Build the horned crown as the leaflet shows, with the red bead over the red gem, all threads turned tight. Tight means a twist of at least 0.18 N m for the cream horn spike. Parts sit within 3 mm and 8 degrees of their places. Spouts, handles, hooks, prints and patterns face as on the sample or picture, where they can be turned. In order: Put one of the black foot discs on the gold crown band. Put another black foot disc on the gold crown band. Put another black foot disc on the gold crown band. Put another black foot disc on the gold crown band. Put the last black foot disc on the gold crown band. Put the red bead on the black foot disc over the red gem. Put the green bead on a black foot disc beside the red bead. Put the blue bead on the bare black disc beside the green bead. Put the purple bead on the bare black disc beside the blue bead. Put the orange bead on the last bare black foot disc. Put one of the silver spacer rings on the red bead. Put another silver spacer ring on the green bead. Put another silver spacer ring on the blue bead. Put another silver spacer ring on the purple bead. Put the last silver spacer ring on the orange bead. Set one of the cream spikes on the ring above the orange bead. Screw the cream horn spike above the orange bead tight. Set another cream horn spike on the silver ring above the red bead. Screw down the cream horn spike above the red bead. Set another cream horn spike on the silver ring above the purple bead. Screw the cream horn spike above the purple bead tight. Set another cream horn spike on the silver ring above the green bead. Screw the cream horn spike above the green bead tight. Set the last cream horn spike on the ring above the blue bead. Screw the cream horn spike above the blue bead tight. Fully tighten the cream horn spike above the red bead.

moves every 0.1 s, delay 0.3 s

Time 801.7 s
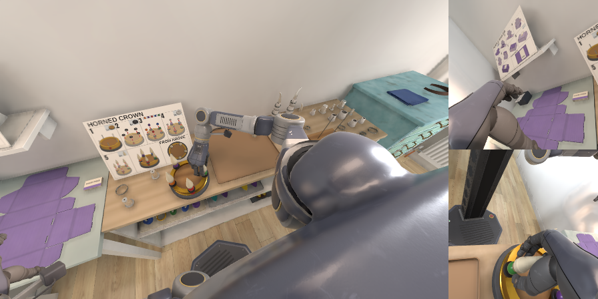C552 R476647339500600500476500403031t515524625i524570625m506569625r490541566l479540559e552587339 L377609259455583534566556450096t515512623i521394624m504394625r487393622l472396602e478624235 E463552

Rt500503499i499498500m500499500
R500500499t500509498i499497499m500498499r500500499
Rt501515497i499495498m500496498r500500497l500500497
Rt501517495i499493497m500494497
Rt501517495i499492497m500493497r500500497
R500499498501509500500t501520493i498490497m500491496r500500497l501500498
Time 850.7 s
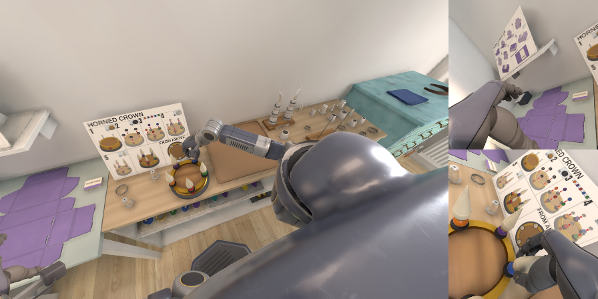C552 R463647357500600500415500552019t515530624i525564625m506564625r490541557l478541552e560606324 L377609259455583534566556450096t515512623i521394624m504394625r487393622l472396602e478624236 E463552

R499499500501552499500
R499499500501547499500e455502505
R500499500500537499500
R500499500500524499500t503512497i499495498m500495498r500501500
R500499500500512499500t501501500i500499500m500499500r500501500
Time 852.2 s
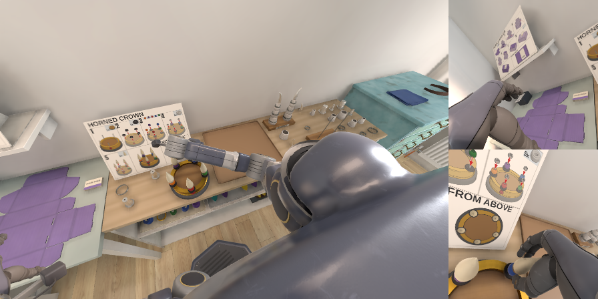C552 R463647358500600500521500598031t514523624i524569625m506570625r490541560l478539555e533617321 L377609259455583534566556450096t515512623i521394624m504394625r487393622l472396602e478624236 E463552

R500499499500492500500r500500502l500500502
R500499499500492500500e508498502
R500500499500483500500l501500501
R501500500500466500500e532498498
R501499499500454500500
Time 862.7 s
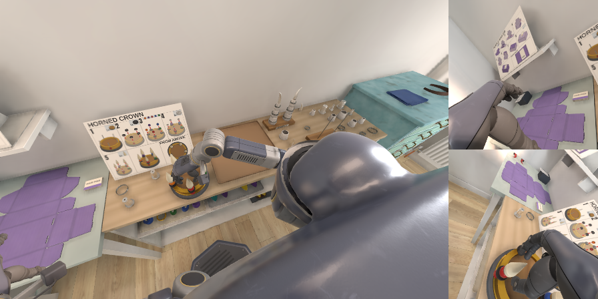C552 R463638321500600500400500500039t515520624i523573625m506574625r490540566l478539560e563609320 L377609259455583534566556450096t515512623i521394624m504394625r487393622l472396602e478624236 E463552

R500516499
R501510499
R501505499
hold
hold
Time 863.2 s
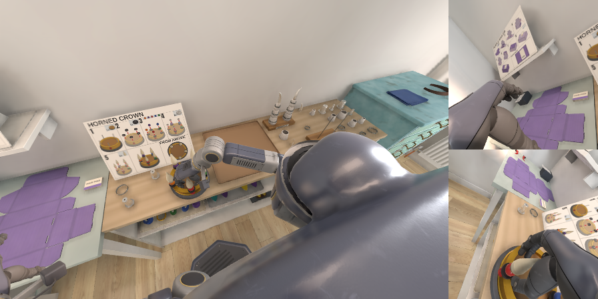C552 R463646321500600500400500500039t515520624i523573625m506574625r490540566l478539560e564611317 L377609259455583534566556450096t515512623i521394624m504394625r487393622l472396602e478624236 E463552

Rt500503500i500497500m500496500
Rt500504500i500496500m500495500
hold
Rt500503500i500496500m500495500
Rt500503500m500495500
Rt500503500i500496500m500495500
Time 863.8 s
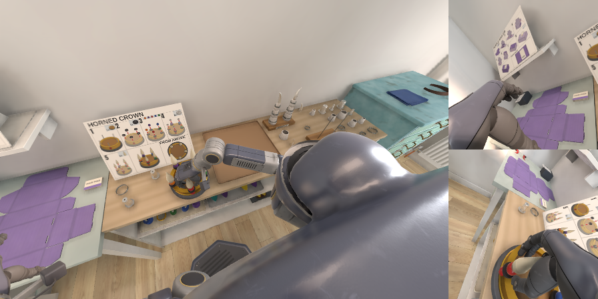C552 R463647321500600500400500500034t515522624i523571625m506571625r490540566l478539560e564612316 L377609259455583534566556450096t515512623i521394624m504394625r487393622l472396602e478624236 E463552

Rt500503500i500496500m500495500
Rt500503500m500495500
Rt500499500i500496500m501500500
Rt500503500i500499500m500498499
Rt501511498i500497499m500495498r500500498l501501498
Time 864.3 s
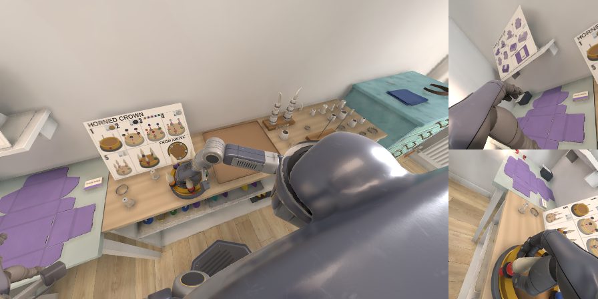C552 R463647321500600500400500500024t515526624i523565625m506564625r490540566l478539560e564612316 L377609259455583534566556450096t515512623i521394624m504394625r487393622l472396602e478624236 E463552

Rt502518495i499494498m500491496r500500497
R500499499500502500500i499493498l501500497
R500499498500512500500t502517495i499492498m499490496r500500497l500500498
R500499498500523500500r500500497l500500498
R500499499500528500500t504519495i499491498m499489496r500500497l500500498
R500499499500529500500t505520494m500488495r500500497l501501498
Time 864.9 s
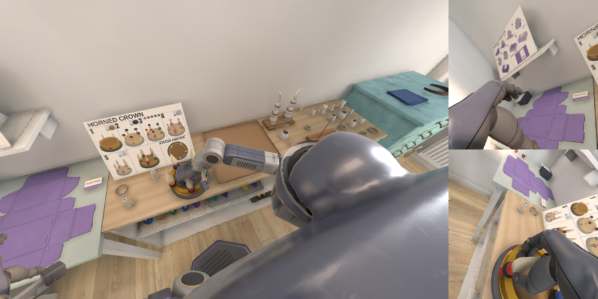C552 R463647321500600500400500504020t515528624i524564625m507563625r490540563l479539557e564612316 L377609259455583534566556450096t515512623i521394624m504394625r487393622l472396602e478624236 E463552

R500499499500529500500t507520494l501501498
R500499499500527499500r500501497l500501498
R500499499501517499500t511519494m499488495l500500498
R501499500
R501499500500501500500t513519495m499487495r499501498l500501499
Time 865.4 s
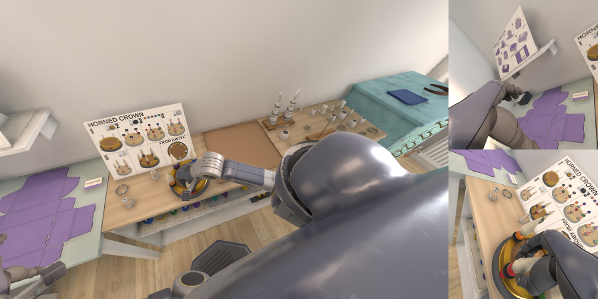C552 R463647320499600499415500553018t509529624i525561625m507563625r490540559l479540553e560622304 L377609259455583534566556450096t515512623i521394624m504394625r487393622l472396602e478624236 E463552

hold
Rt514520494i497494497l500501499
Rt511515496i498495498m499490496r500501500
Rt504505499i499498500m500497499r501500500
Rt499499500i501500500m500501500l500500501
Rt499498500i500502500m500502500r500499500
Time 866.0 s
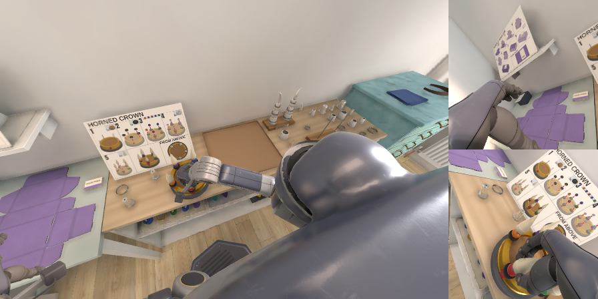C552 R463647320500600500420500560018t510529624i524561625m507563626r490542556l478542551e557625300 L377609259455583534566556450096t515512623i521394624m504394625r487393622l472396602e478624236 E463552

R501500500t500497500i500503500m500503500
Rt500496500i500504500m500504500
Rt503492500i500511500m500509500r500500503l500500501
Rt504495500i499509500r500499503l501498505
Rt505497500m500504499r500499507l500499503
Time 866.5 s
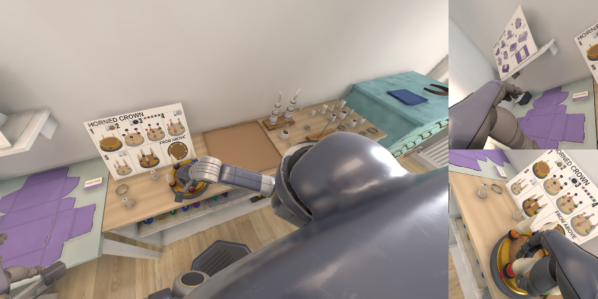C552 R463647321500600500421500561025t509525624i525564625m507566626r490541556l478542552e557625300 L377609259455583534566556450096t515512623i521394624m504394625r487393622l472396602e478624236 E463552

Rl500499502
Rl501498503
Rr500500502
R500499499500499500500r500500502
R500499499500493500500l500500501
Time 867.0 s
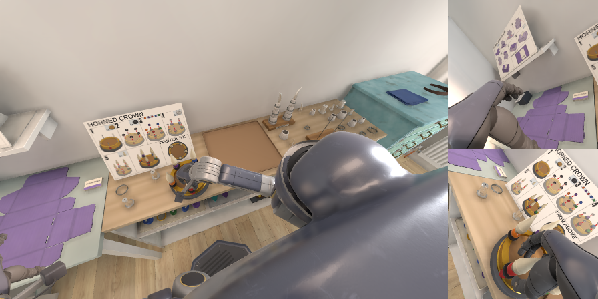C552 R463647321500600500421500561039t514520624i524574625m507574625r490540563l478540556e556625300 L377609259455583534566556450096t515512623i521394624m504394625r487393622l472396602e478624236 E463552

R501499499501487500500l500501501
R501500499500484500500
R500499499500485500500
R500493499500491500500l500500501
R500485499
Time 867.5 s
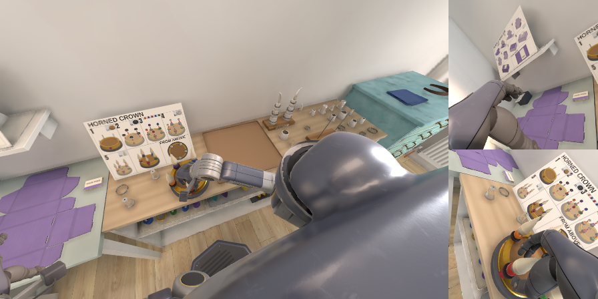C552 R463647321500600500413500550039t514519624i524574625m507574625r490540566l479539559e558623303 L377609259455583534566556450096t515512623i521394624m504394625r487393622l472396602e478624236 E463552

R500473499500499500500e493494515
R500462498e488490523
R496460494500499500500e481489527
R491464489500498500500t501495500i500505500m500505500e475488528
R486473483500492500500t501490500i500511500m500511500
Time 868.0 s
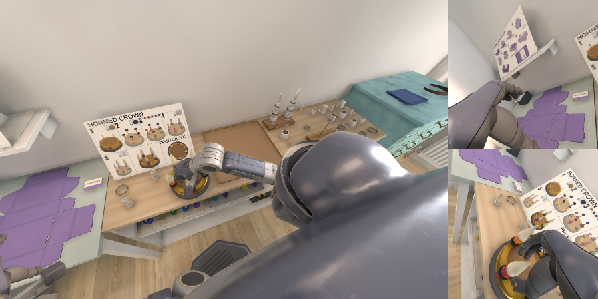C552 R463638321500600500408500539039t514519624i524574625m507574625r490540566l479539560e559619310 L377609259455583534566556450096t515512623i521394624m504394625r487393622l472396602e478624236 E463552

R481483478500486500500
R477492474500484500500
R474496472500484500500
R476498473500484501500
R480498477500485501500
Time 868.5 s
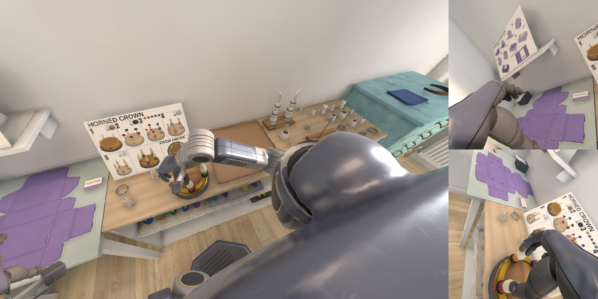C552 R455623313500600500403500525058t515511624i524584625m507584625r490540566l479539560e547613324 L377609259455583534566556450096t515512623i521394624m504394625r487393622l472396602e478624236 E463552

R486499484500491500500e485493507
R492499490500497500500
R497500495
hold
hold
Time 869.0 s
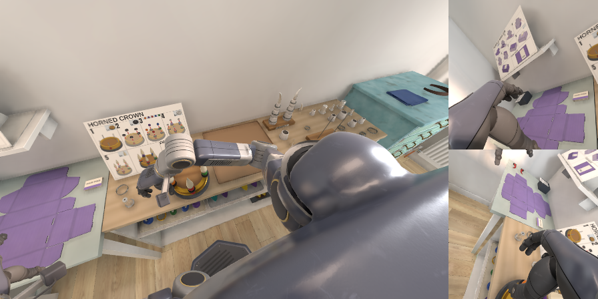C552 R444623302501600500400501501060t515509624i524585625m507584625r490540566l479539560e534608329 L377609259455583534566556450096t515512623i521394624m504394625r487393622l472396602e479624236 E463552

R500499499
hold
hold
hold
hold
hold
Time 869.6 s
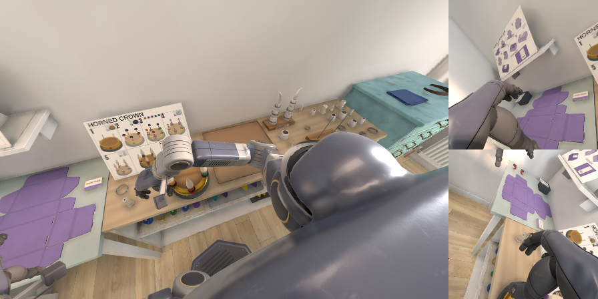C552 R444623301500600500400500501060t515509624i524585625m507584625r490540566l479539560e532608329 L377609259455583534566556450096t515512623i521394624m504394625r487393622l472396602e478623236 E463552

hold
hold
hold
hold
hold
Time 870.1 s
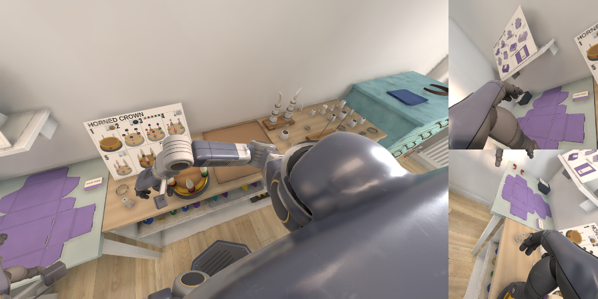C552 R444623301500600500400500501060t515509624i524585625m507584625r490540566l479539560e532608329 L377609259455583534566556450096t515512623i521394624m504394625r487393622l472396602e478624236 E463552

hold
hold
hold
hold
hold
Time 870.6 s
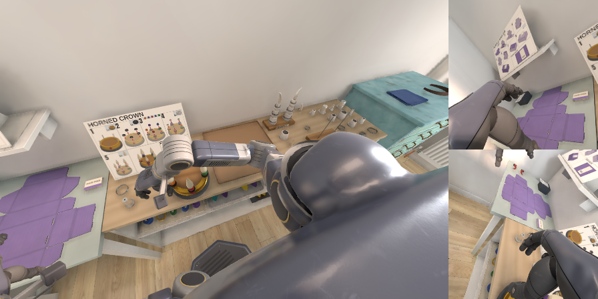C552 R444623301500600500400500501060t515509624i524585625m507584625r490540566l479539560e532608329 L377609259455583534566556450096t515512623i521394624m504394625r487393622l472396602e478624236 E463552

done
